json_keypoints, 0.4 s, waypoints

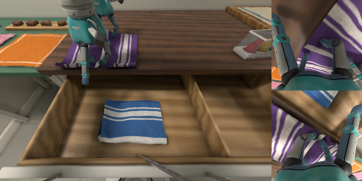R 392 112 854, 0 0 -100, 18 98 0, 10, tips 0 -8 123, 94 0 111, 0 16 123, -94 0 110. L 578 118 853, 0 0 -100, -18 -98 0, 48, tips 0 22 123, 96 0 109, 0 -39 123, -96 0 108. Base. Head -1 56. Camera 146 -2 1047, 56 -1 -83, -1 -100 0
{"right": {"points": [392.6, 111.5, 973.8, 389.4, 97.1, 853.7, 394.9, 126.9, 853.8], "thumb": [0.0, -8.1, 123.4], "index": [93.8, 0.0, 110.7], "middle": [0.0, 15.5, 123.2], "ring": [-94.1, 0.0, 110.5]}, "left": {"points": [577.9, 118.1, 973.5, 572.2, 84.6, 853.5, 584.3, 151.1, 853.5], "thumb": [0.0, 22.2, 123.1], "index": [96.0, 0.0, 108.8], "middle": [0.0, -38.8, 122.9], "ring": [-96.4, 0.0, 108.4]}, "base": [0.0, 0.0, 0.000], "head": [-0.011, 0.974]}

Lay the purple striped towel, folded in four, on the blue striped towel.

{"right": {"points": [393.9, 112.1, 969.7, 391.1, 102.5, 849.7, 394.8, 122.1, 849.7], "thumb": [0.0, 19.0, 101.1], "index": [86.7, 0.0, 115.5], "middle": [0.0, -23.7, 90.6], "ring": [-86.9, 0.0, 116.1]}, "left": {"points": [578.4, 120.6, 965.9, 576.2, 111.1, 845.9, 579.8, 130.8, 845.9], "thumb": [0.0, -7.4, 104.3], "index": [88.1, 0.0, 114.6], "middle": [0.0, 8.5, 100.4], "ring": [-90.3, 0.0, 113.6]}, "base": [0.2, 0.0, 0.000]}
